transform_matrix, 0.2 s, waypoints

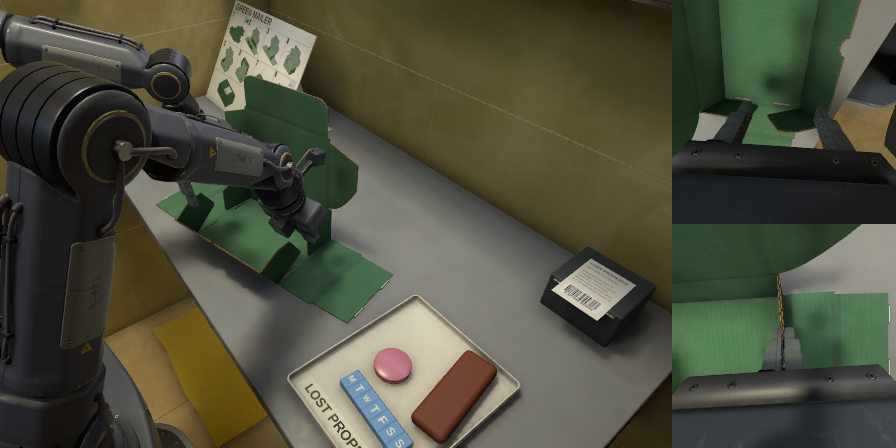R 546 -83 56, 41 6 -91, 14 -99 0, 2. L 460 103 118, 8 -4 -100, -99 -14 -8, 74. Base. Camera 131 -570 623, 54 54 -65, 70 -71 -1
right matrix: 0.901 0.140 0.410 0.546 0.127 -0.990 0.059 -0.083 0.414 -0.001 -0.910 0.056; gripper: 0.002
left matrix: 0.140 -0.987 0.083 0.460 -0.989 -0.144 -0.045 0.103 0.056 -0.076 -0.996 0.118; gripper: 0.074
base: 0.000 0.000 0.000

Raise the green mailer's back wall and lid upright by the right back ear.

right matrix: 0.905 0.140 0.402 0.545 0.128 -0.990 0.056 -0.083 0.406 0.001 -0.914 0.054; gripper: 0.003
left matrix: 0.138 -0.970 0.200 0.439 -0.983 -0.159 -0.094 0.134 0.123 -0.183 -0.975 0.118; gripper: 0.068
